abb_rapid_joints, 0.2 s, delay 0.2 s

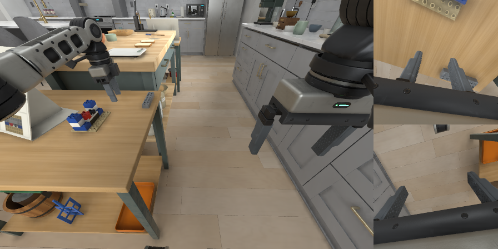R joints 106 53 -74 130 -63 105 -98, 291 -179 162, 0 0 -100, 0 100 0, 110. L joints 93 31 -76 45 84 -102 -65, 595 296 99, 1 -6 -100, 98 18 0, 48. Torso joints 223. Base. Camera 125 2 355, 76 2 -65, 3 -100 0
T_ROB_R: MoveAbsJ [106.2,53.2,-73.7,130.0,-63.0,105.3,-98.1], vmax, fine, tool0;
T_ROB_R: g_MoveTo 110.0;
T_ROB_L: MoveAbsJ [93.2,30.7,-76.0,45.3,84.0,-101.7,-65.2], vmax, fine, tool0;
T_ROB_L: g_MoveTo 48.4;
Set_torso [222.8];
Set_base [0.0,0.0,0.0];

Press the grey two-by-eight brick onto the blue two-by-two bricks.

T_ROB_R: MoveAbsJ [106.0,53.3,-73.8,130.2,-63.2,105.1,-98.1], vmax, fine, tool0;
T_ROB_L: MoveAbsJ [94.7,20.9,-82.8,40.9,77.9,-98.0,-95.8], vmax, fine, tool0;
Set_torso [224.2];
